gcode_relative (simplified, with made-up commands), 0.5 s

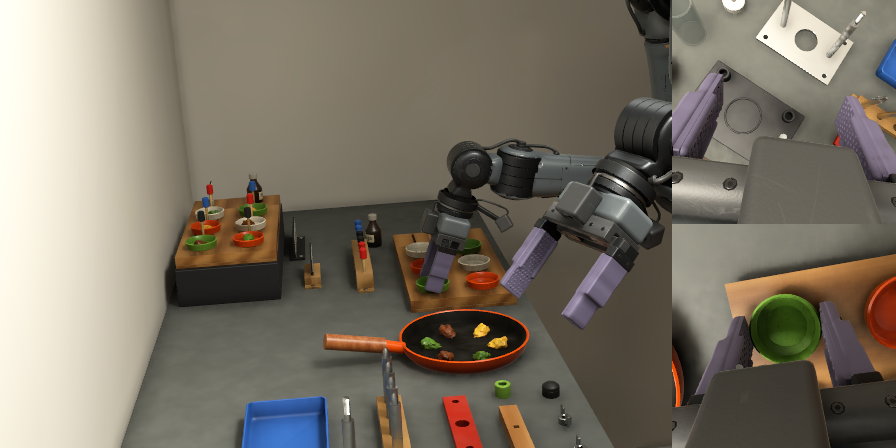R 428 -286 43, 34 -4 -94, -10 -99 0, 57. L 462 383 269, 67 22 -71, 31 -95 0, 94. Base. Camera 792 1320 673, -12 -95 -30, -99 15 -7

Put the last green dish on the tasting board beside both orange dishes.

T1 G91 G1 X0.0 Y0.0 Z-0.6 A0.0 B0.0 C0.0 S71.8
